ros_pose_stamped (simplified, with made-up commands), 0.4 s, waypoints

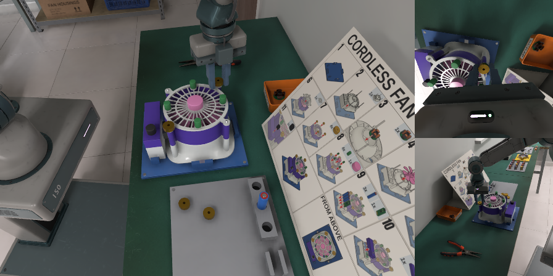R 559 170 119, 0 -2 -100, 90 44 -1, 24. Camera 605 -335 542, -10 61 -78, 99 10 -5
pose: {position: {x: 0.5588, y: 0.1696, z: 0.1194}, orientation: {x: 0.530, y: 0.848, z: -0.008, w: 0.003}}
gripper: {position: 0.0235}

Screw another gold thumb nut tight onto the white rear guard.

pose: {position: {x: 0.5597, y: 0.1705, z: 0.1213}, orientation: {x: 0.867, y: 0.499, z: -0.003, w: 0.007}}
gripper: {position: 0.0002}
